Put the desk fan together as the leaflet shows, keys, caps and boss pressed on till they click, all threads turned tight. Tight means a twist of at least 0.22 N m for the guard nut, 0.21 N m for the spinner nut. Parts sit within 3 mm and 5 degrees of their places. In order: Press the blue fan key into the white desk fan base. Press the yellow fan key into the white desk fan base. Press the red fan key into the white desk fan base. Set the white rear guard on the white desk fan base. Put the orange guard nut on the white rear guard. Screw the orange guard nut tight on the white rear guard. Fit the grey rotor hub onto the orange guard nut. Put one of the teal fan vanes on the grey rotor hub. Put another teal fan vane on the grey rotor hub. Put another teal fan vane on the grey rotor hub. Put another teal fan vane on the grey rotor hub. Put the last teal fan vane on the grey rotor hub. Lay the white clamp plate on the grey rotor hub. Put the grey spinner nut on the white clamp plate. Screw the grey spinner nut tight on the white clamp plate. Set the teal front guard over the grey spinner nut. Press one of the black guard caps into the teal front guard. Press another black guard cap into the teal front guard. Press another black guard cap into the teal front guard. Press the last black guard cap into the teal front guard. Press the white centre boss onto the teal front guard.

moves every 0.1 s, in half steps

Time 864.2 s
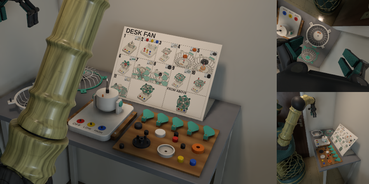C529 R399592534500600500404500527112e479530445

hold
R519506492500502500500
R548514479500504500500
R572520466500506500500e559506457
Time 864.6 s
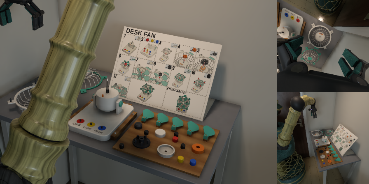C529 R404593532500600500404500528112e483530442

R586524461500508500500e569510452
R590526461500510500500e572514448
R589526459499510498500e568516445
R591526458499508498500e566518445
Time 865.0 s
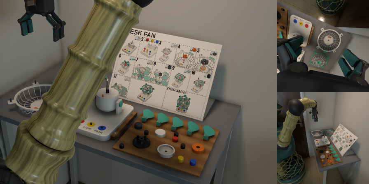C529 R426600523500600500406500535112e499533431

R589526459499508498500e565520443
R590526461499510498500e565524443
R589526459500510500500e580544455
R589526459500508500500e589558459
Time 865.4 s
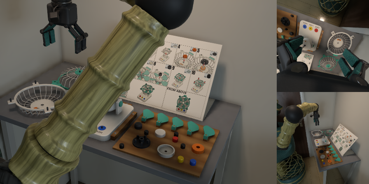C529 R445606514499600501409499542112e515540419

R592528460497508499500e584560457
R590526461497508499500e586572461
R587526460499510498500e577572454
R590526461499510498500e567568448
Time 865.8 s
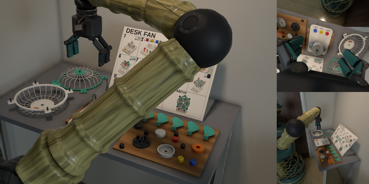C529 R463611507499600500412499547112e534555410

R589524459499508498500e570580453
R589526459499508498500e567582451
R592528460499510498500e554572444
R590526461499510498500e546568441
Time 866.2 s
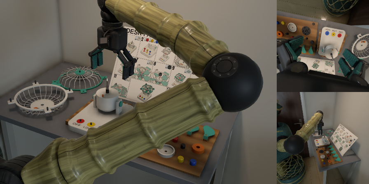C529 R486618497499600501416499554112e549573398

R587524460499508498500e540570443
R590526461499508498500e535572443
R592526460499510498500e533576444
R591524458499510498500e531582447
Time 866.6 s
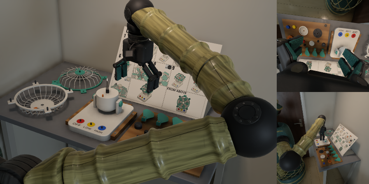C529 R503623490499600501419499558112e558590385

R589526459499508498500e532598458
R590526461499508498500e527598458
R593526462498510496500e520592462
R586522461498510496500e515588469
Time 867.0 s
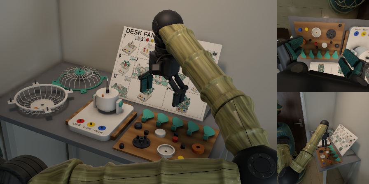C529 R526630480499600501424499564112e564611375

R577522466499508498500
R553516476
R524504490499502498500
hold
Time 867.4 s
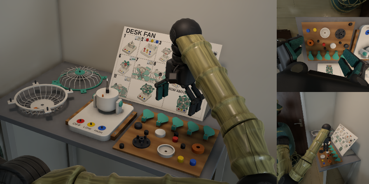C529 R536633476499600501426499567112e565623370

hold
hold
hold
hold
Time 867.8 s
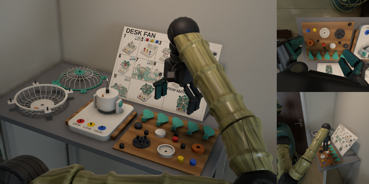C529 R535633476500600500426500567112e565622370

R500500500
R498498501
hold
hold
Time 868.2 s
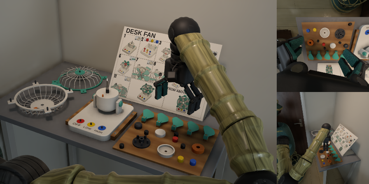C529 R535633476500600500426500567112e565622370

hold
R508516489500496500460
R517534477500490500460
R526552468500484500460
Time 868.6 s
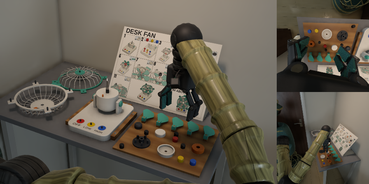C529 R538638473500600501422500563075e565627368

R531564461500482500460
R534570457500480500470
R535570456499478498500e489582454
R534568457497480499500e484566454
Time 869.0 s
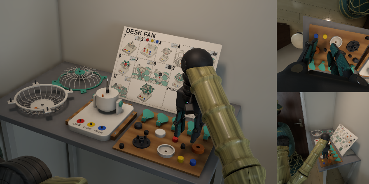C529 R544651465500600501415499552040e564646359

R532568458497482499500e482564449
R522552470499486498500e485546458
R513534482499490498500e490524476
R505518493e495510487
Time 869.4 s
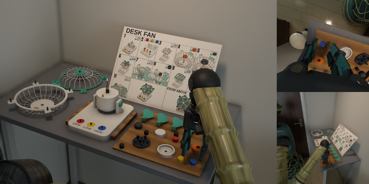C529 R550664458500600500409500542040e561656350

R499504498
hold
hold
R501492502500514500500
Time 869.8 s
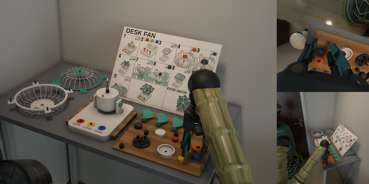C529 R550663458500600500409500542040e561656350

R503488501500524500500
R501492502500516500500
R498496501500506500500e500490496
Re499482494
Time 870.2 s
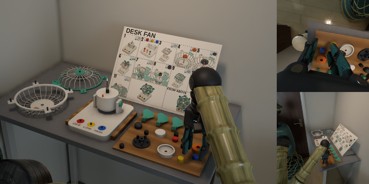C529 R551662459500600500415500552040e561654350

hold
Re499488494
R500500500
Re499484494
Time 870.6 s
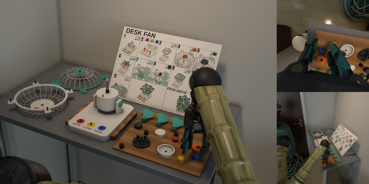C529 R551662458500600500415500552040e561652349

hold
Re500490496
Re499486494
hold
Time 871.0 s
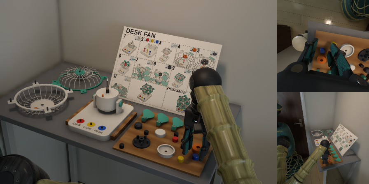C529 R551662458500600500415500552040e561649348

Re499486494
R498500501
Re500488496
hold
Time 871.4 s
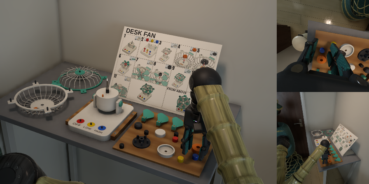C529 R551662459500600500415500552040e560646347

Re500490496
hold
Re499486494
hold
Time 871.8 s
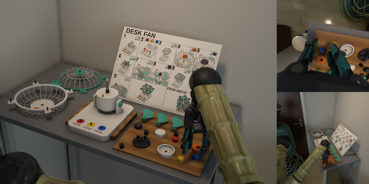C529 R551662459500600500415500552040e560644346

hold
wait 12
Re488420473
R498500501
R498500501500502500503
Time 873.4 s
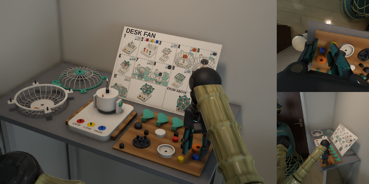C529 R551662459500600500415500552040e560644346

R501498502500522500500
R505496502500550500500
R508494502500568500500
R510494502502574499500
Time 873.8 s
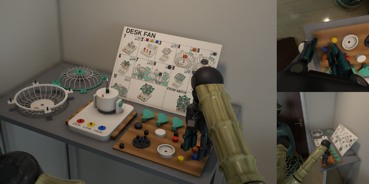C529 R552661459500600500441500581043e560644346

R508494502502574499500
R506496503500574500500
R506498503500574500500
R506498503500576500500
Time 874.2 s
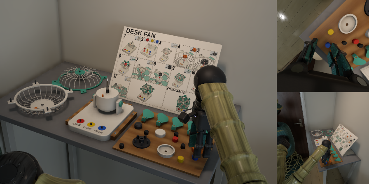C529 R554661460500600500494499600043e561644347

R504496503500576500500
R501498502499574498500
R499500503499574498500
R499500503500574500500
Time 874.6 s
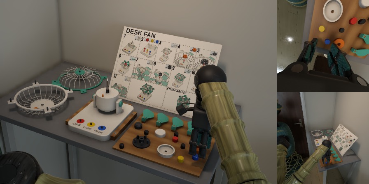C529 R554661460500600500549500587043e561643347

R499500503500574500500
R499502503500574500500
R496504505500574500500
R496506505500570500500
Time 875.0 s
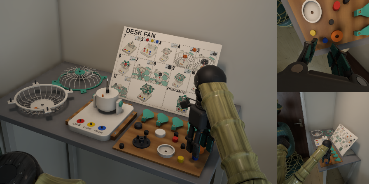C529 R554662461500600500588500548043e561643348

R495506503500550500500
R496504502500526500500
R498504501502514499500
R498506501502512499500
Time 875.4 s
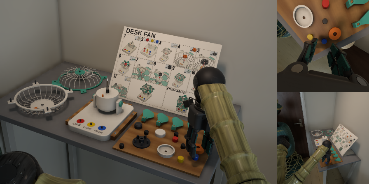C529 R554663461500600500596500530043e561643348

R497506499500512500500
hold
hold
R498498501
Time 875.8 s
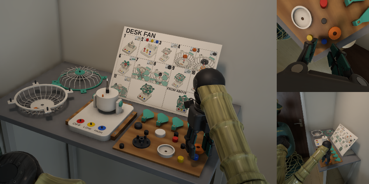C529 R554664461500600500597500525043e561643347

hold
hold
hold
hold
R499512498500500500484e498496492
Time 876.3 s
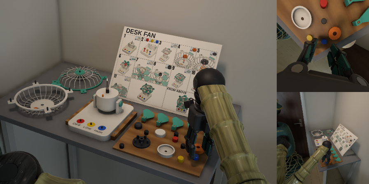C529 R554664461500600500597500525043e561643347

R499524498500498500500e497490486
R499526498e497488486
R499522498e498494488
R498518501e501496493
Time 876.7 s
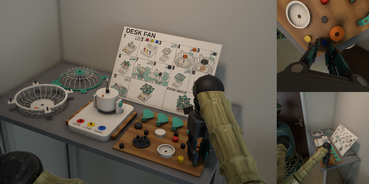C529 R554669461499600500597500526027e560641345

R498516501
hold
R500502500
hold
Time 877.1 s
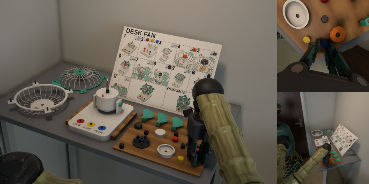C529 R554671461500600500597500526027e560641344

R500500500500500500482
hold
hold
hold
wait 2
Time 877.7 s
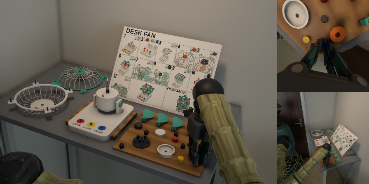C529 R554671461499600500597501526019e560641344

R498480501
R496462502
R483454507500496500500
R466456513500490500500
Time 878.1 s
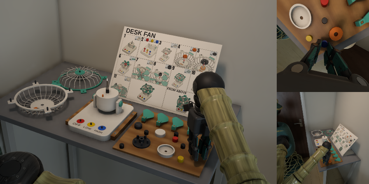C529 R553665462499600501596501527019e560640346

R442470527500482500500
R418486537498476501500
R407494543500472500500
R407494543501470502500
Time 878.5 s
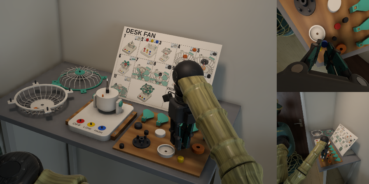C529 R537661469500600500590500543019e564638357

R408494540501470502500
R409496542499472503500
R407496543499472503500e518494584
R407496543501470502500e514500590
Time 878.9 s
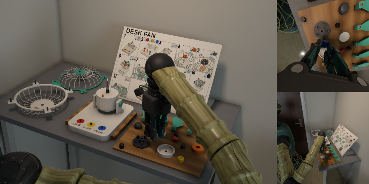C529 R517660477499600500579500561019e567636373

R409496542501470502500
R408494540501472502500
R406494541500472500500
R409496542500472500500
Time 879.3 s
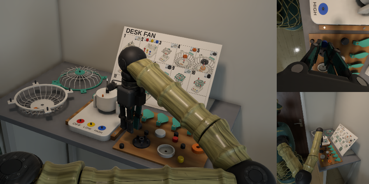C529 R497659486500600500563500577019e568634395

R411496541501472502500e491474598
R416496538501472502500e489462585
R437504527501480502500e489468560
R461514516501488502500
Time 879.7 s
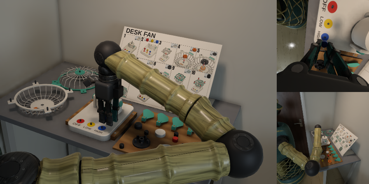C529 R480659493500600500548500588019e566628414

R485512506
R496504502
hold
hold
hold
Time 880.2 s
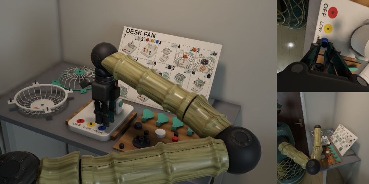C529 R478660494499600500546500589019e565628415

R500500500
R500500500
R502502499
hold
hold
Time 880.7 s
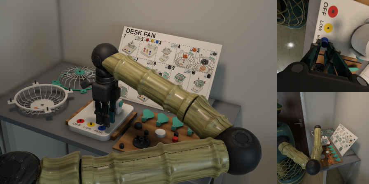C529 R478661494499600500546500589019e565628415

hold
R498512501
R501524502
R501524502
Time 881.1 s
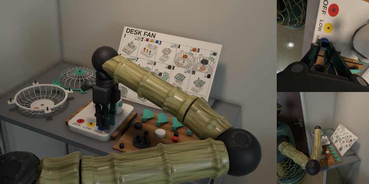C529 R479664494499600500546501589019e566629415

R500516500500500500500
R497514499
R500516500
R500518500
